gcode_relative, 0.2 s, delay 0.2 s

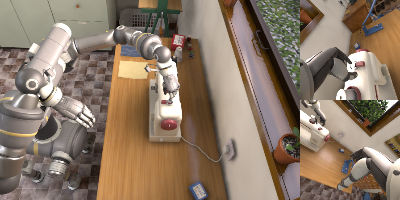R 489 -253 524, 0 0 -100, 100 0 0, 81, tips 13 -10 103, 18 89 104, 3 90 105, -11 90 102, -24 88 86. L 773 54 324, 0 0 -100, -64 77 0, 16, tips 13 -19 104, 12 -60 106, 6 -36 62, -8 -34 55, -18 -33 50. Camera 767 -627 1206, -7 59 -81, 98 17 4

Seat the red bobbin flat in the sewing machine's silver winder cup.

T2 G91 G1 X-0.2 Y0.6 Z-7.8 A0.0 B0.0 C0.0 S16.3
